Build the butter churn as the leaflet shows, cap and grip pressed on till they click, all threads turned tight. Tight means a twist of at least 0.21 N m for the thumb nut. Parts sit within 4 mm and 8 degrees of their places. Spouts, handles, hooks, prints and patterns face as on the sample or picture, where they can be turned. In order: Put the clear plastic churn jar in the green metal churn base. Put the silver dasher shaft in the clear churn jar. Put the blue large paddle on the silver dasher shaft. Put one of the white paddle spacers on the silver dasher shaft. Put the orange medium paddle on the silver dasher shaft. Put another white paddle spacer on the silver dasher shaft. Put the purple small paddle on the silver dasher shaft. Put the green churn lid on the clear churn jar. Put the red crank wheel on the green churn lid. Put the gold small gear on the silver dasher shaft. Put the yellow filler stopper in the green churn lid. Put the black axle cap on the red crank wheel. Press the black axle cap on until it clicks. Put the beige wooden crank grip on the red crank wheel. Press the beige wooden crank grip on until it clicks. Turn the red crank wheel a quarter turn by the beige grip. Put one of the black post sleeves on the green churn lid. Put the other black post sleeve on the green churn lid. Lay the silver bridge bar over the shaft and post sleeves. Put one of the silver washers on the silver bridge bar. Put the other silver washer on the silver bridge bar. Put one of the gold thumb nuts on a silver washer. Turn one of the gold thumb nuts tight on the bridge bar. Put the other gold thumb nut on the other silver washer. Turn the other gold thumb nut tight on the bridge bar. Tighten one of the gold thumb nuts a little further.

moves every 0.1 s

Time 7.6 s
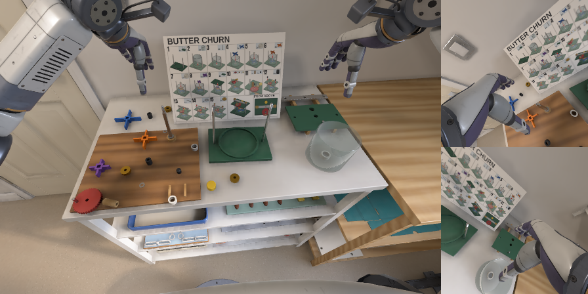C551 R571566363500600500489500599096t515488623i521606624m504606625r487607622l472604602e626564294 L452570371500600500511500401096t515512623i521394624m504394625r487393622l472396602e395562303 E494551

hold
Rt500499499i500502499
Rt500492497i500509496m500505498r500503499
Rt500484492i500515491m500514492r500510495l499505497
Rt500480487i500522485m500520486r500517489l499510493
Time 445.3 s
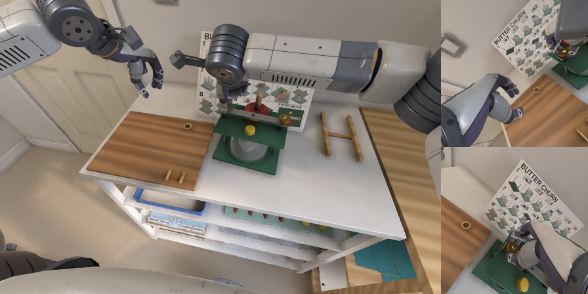C551 R504589366500600500516500599021t515529624i524565625m505565625r490540563l479539557e578539310 L454576367500600500459500409031t515476624i524431625m506430626r490460566l479461559e376545299 E512551

R500500500500539500500t503526490i498486496m500486495r500500497l501500498
R499500500500553500500t504529488i497484495m500486494l500500498e450498508
R499500500500555500500t507533486i497482494m499484493r500500497l500500498
R500500500500541499500t511534485m499483493l500500498
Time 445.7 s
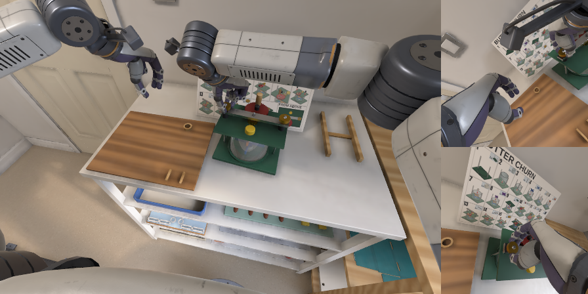C551 R504590366499600500569500572017t507531623i524563625m506564625r490540560l479540555e563539313 L454576367500600500459500409031t515476624i524431625m506430626r490460566l479461559e376545299 E512551

Rt515533485m499483492r500501497l500501498
R500500499499505500500t518533485m500482492l500501498
Rt519532486i496484494l500501498
Ri495482493m500485493r500501499
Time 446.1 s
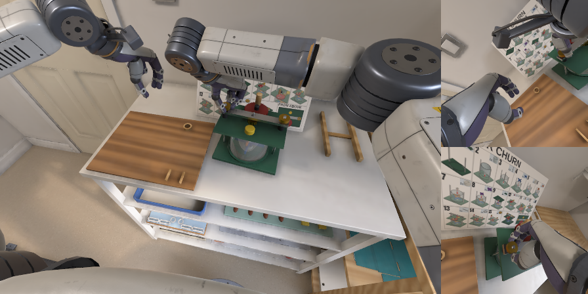C551 R504590366500600500581500559015t506533622i526563625m506562624r490541557l478541552e557540313 L454576367500600500459500409031t515476624i524431625m506430626r490460566l479461559e376545300 E512551

Rt511520493i496489496m499491496
Rt501504499i499498499m499499499r500500501l500500501
Rt499499500i500501500m500502500r500499501
Rt500497500i501503500m500503500
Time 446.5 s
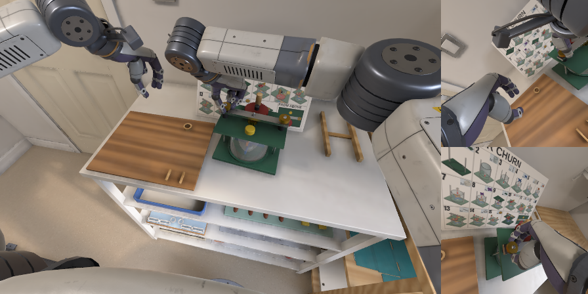C551 R504590366500600500581500559017t505532622i526564625m505564624r490541558l478541552e557540313 L454576367500600500459500409031t515476624i524431625m506430626r490460566l479461559e376545299 E512551

Rt502491500i500508500m500507500r500500501l500499501
Rt507484501i500514500m501515500r500500504l501498503
Rt509486501i498511500m501515500r500499504l501498503
Rt507493501i498505500m501507500r500498503l501498503
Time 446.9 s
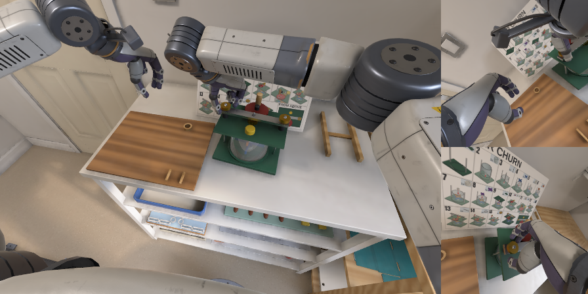C551 R504590366500600500581500559045t511518623i526577625m506578625r491540561l479539555e557540313 L454576367500600500459500409031t515476624i524431625m506430626r490460566l479461559e376545299 E512551

Rt504499501m500500501r500499503l500500502
Rm500497501l500500502
hold
Rr500500502l500500502
hold
Rr500501501
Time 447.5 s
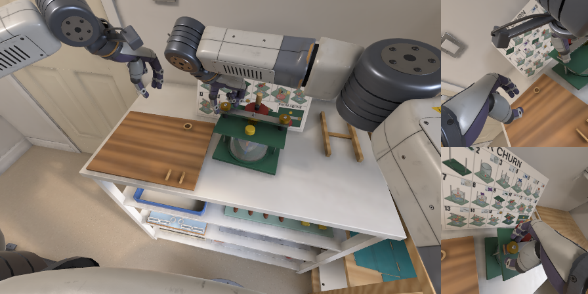C551 R504590366500600500581500559046t514517624i524578625m506577626r491539565l479538558e557540313 L454576367500600500459500409031t515476624i524431625m506430626r490460566l479461559e376545299 E512551

Rr499501501l500501501
R500499500500499500500
R500499500500486500500
R500500500500468500500
R501500500500456500500e542494495
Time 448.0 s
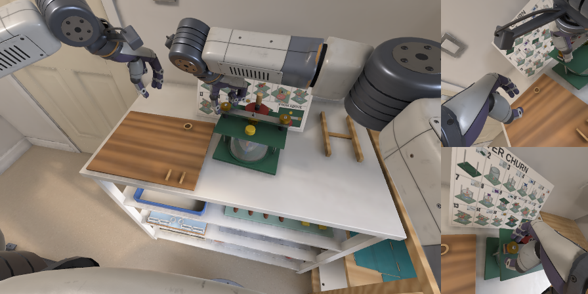C551 R504589366500600499568500573046t514517624i524577625m506577626r490540566l478539560e563539313 L454576367500600500459500409031t515476624i524431625m506430626r490460566l479461559e377545299 E512551

R502500499500452500500
R501499499500452500500
R500500500500453501500e542505491
R500500500500467501500
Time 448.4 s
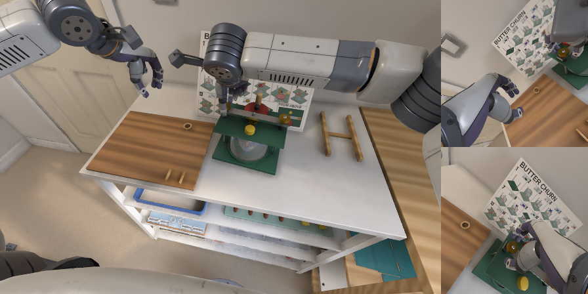C551 R504589366501600500510500599046t514517624i524577625m506577626r490540566l478539560e579539310 L454576367500600500459500409031t515476624i524431625m506430626r490460566l479461559e376545299 E512551

hold
hold
R499500500500500500500t501503500i500497500m500496500
Rt501505500i500495500m500495500
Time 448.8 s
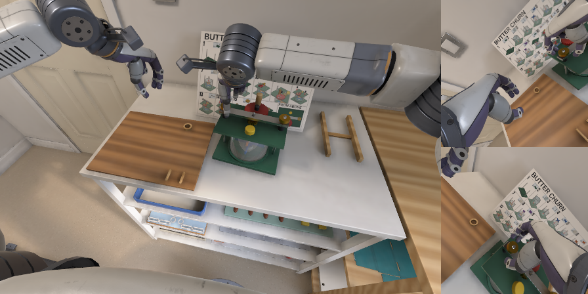C551 R504589366500600500497500600045t515517624i524577625m506576626r490540566l478539560e583540309 L454576367500600500459500409031t515476624i524431625m506430626r490460566l479461559e376545299 E512551

Rm500495500
Rt500504500i500496500m500494500
Rt500504500i500496500m500494500
Ri500496500m500494500
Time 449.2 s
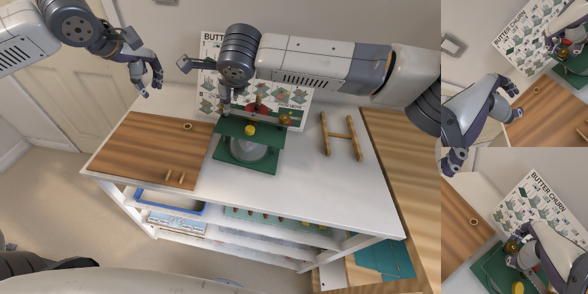C551 R504589366500600500497500600033t515522624i524571625m506569626r490540566l478539560e583540309 L454576367500600500459500409031t515476624i524431625m506430626r490460566l479461559e376545299 E512551

Rt500504500i500496500m500494500
Rt500504500i500496500m500499499
R500500500t500504500i500496500m500500499
Rt500504500i500496500
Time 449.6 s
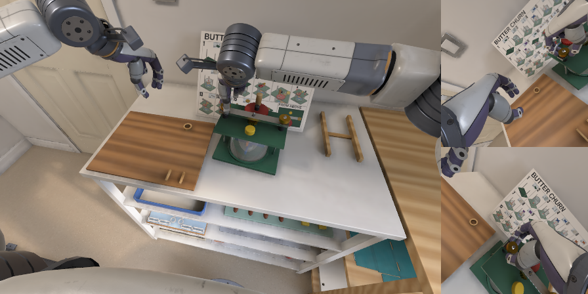C551 R504589366500600500497500600025t515527624i524566625m506567625r490540566l478539560e583540309 L454576367500600500459500409031t515476624i524431625m506430626r490460566l479461559e376545299 E512551

Ri499499500m500498500
Rt501515496i499493498m500492497r500500498l501500498
Rt502526491i498487496m499486495r500500497
Rt503532487i498484495m499484493l501500497
R500500500500501500500t502525490i498488496m500487495r500500497
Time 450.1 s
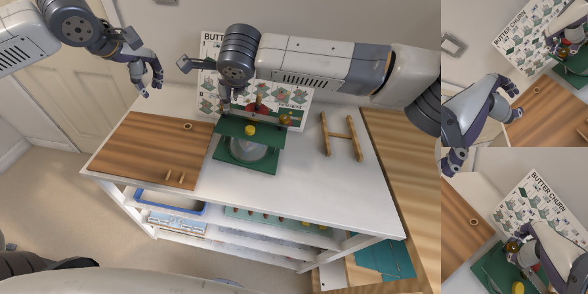C551 R504590366500600500497500600020t516530624i524565625m506565625r490540563l479539557e583540309 L454576367500600500459500409031t515476624i524431625m506430626r490460566l479461559e376545299 E512551

R500500500500519500500t502525491i498487496m500487495r500500497l501500498
R500500500500541500500l501500498
R500500501500556500500t503527490m499485494r500500497l500500498e451495510
R500500500500559499500t507530488i497486495m499483493l500500498
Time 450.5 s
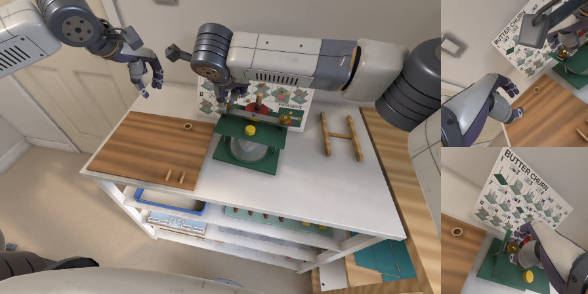C551 R504590366499600500549501587018t508531623i525562625m506566625r490540560l479540554e572539312 L454576367500600500459500409031t515476624i524431625m506430626r490460566l479461559e377545299 E512551

R501500500500543499500t511533486i496485495m499481492r500501497l500500498
R502500499500521499500t515534485i496485494m499479491l500501498
R501499499t517534485i496484494m500481491r500501498
R501499499500501500500t518534485r500501498l500501498
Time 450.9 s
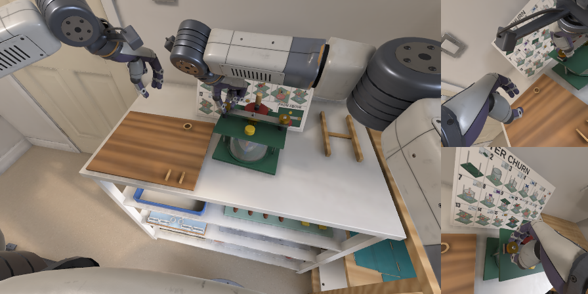C551 R504590366500600500571500570017t506532623i525563625m506564625r490541558l478540552e561539313 L454576367500600500459500409031t515476624i524431625m506430626r490460566l479461559e376545299 E512551

hold
Rt518534484i496483493r500501499l500501499
Rt512522493i498489497m498489496
Rt502504499i500498499m499498499r500500501l500500501
Rt499498500i500501500m500502500
R499500500t500496500i500503500m501503500
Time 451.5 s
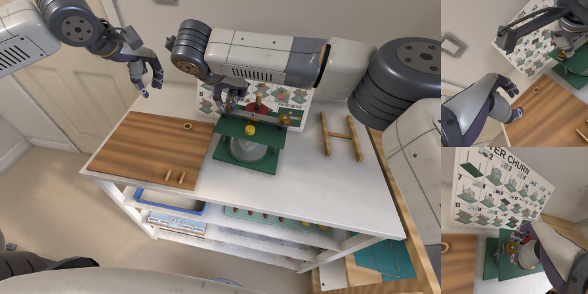C551 R504589366500600500571500570020t506530623i525565625m507566625r490541557l478541552e562539313 L454576367500600500459500409031t515476624i524431625m506430626r490460566l479461559e376545299 E512551

Rt502491500i500508500m500507500r500499501l500499501
Rt506485501i500515500m499514500r500498503l500500503
Rt506488501i499511500m499511500r500499506l501499505
Rt505494501i499505500m499505500l501500503
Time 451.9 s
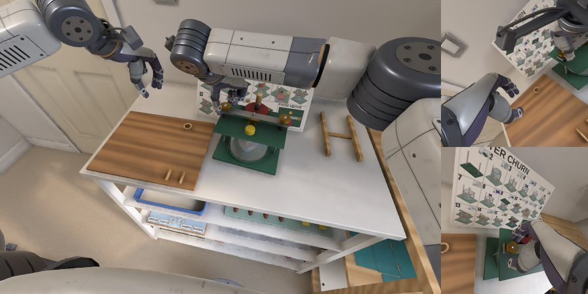C551 R504589366500600500572500570046t511517624i525578625m507578625r490540560l478540555e561539313 L454576367500600500459500409031t515476624i524431625m506430626r490460566l479461559e376545299 E512551

Rt503499500l500500503
Rt502501500r500500502l500500502
Rm500499500r500500502
Rr500500502
Rl500500501
hold
Rr500500501l501499501
R500499500t500496500i500503500m500504500
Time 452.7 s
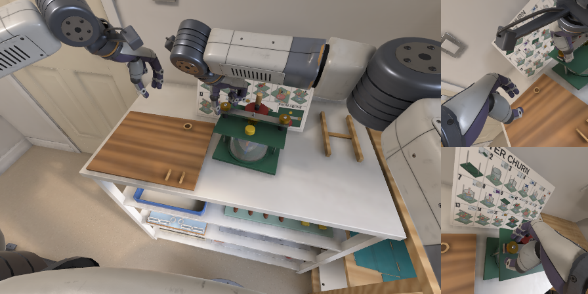C551 R504589366500600500572500570046t515516624i524578625m507577625r490540566l478540559e561539313 L454576367500600500459500409031t515476624i524431625m506430626r490460566l479461559e376545299 E512551

R501493500t500492500i500508500m500508500
R504486500500499500500
R516481499500497500500
R531481497500494500500e535485493
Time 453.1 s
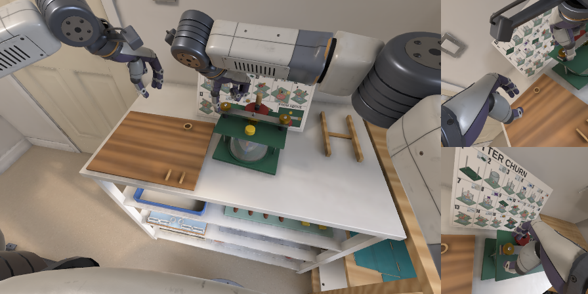C551 R506585366500600500570500571061t514509624i524585625m507585625r490540566l479539559e564537312 L454576367500600500459500409031t515476624i524431625m506430626r490460566l479461559e376545299 E512551

R548483495500492500500
R560486493500489500500
R566490492500488501500
R567492492499487500500e570499470
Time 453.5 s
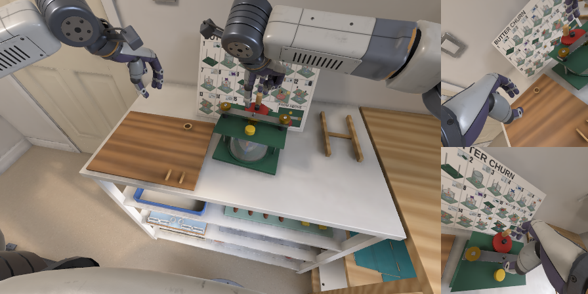C551 R524580364500600500562499579062t514509624i524585625m507585625r490540566l479539559e588534306 L454576367500600500459500409031t515476624i524431625m506430626r490460566l479461559e376545299 E512551

R566494492499488500500e564500466
R567494493500488500500e561502461
R568495493500488500500e558507457
R567495493500487500500e551508455
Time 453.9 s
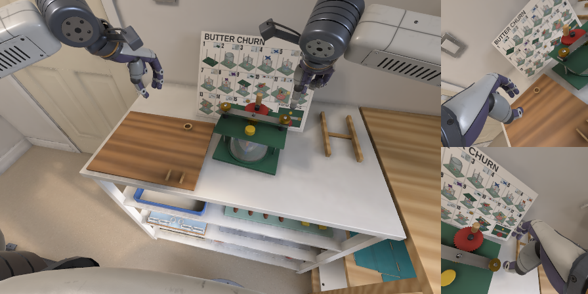C551 R551577361500600500547500588062t514509624i524585625m507585625r490540566l479539559e612535291 L454576367500600500459500409031t515476624i524431625m506430626r490460566l479461559e376545299 E512551

R565496492500488500500e545509454
R560497493500489500500e537509456
R549499494500491500500
R535499496500493500500
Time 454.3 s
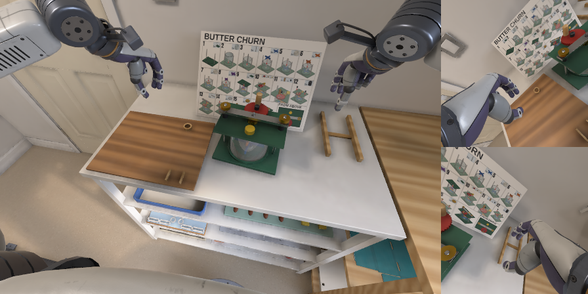C551 R578576358500600500531500595062t514509624i524585625m507585625r490540566l479539559e627538274 L454576367500600500459500409031t515476624i524431625m506430626r490460566l479461559e376545299 E512551

R519499498
R507500500
hold
hold
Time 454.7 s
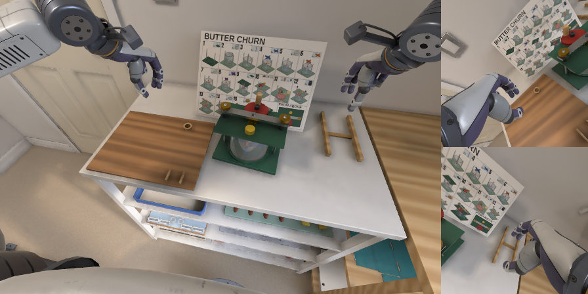C551 R583576358499600500528500596062t514509624i524585625m507585625r490540566l479539559e630539271 L454576367500600500459500409031t515476624i524431625m506430626r490460566l479461559e376545299 E512551

hold
hold
hold
hold
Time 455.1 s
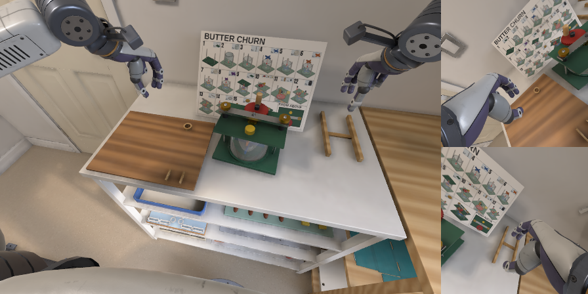C551 R583576358500600500528500596062t514509624i524585625m507585625r490540566l479539559e630539271 L454576367500600500459500409031t515476624i524431625m506430626r490460566l479461559e376545299 E512551

hold
hold
hold
hold
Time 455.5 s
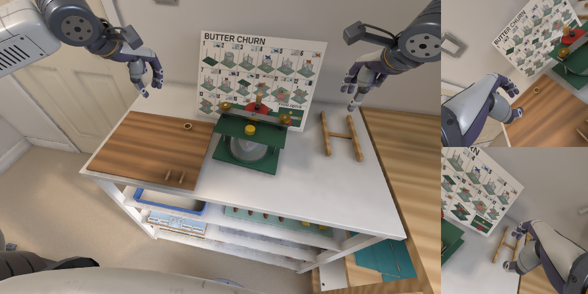C551 R583576358500600500528500596062t514509624i524585625m507585625r490540566l479539559e630539271 L454576367500600500459500409031t515476624i524431625m506430626r490460566l479461559e376545299 E512551

done
